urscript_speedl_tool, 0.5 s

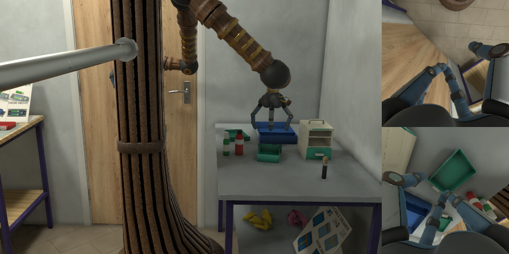R 397 509 1771, 0 100 1, -97 0 25, 131, tips 0 -75 179, 7 0 182, 0 75 179, -6 0 182. L -413 420 2162, 0 100 0, -1 0 -100, 150, tips 0 85 178, 8 0 181, 0 -85 179, -4 0 181. Base. Camera 1460, 0 28 96, 100 1 0

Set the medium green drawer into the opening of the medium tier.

speedl(in_tool([0.001, 0.004, 0.116, 0.01, 0.04, 0.01]), a=5) # right
rq_move(85) # right
set_thumb([0.000, 0.000, 0.000]) # right
set_index([0.000, 0.000, 0.000]) # right
set_middle([0.000, 0.000, 0.000]) # right
set_ring([0.000, 0.000, 0.000]) # right
speedl(in_tool([0.000, 0.001, 0.000, 0.00, 0.00, 0.00]), a=5) # left
rq_move(60) # left
set_thumb([0.000, 0.000, 0.000]) # left
set_index([0.000, 0.000, 0.000]) # left
set_middle([0.000, 0.000, 0.000]) # left
set_ring([0.000, 0.000, 0.000]) # left
set_base([0.000, 0.000, 0.000])
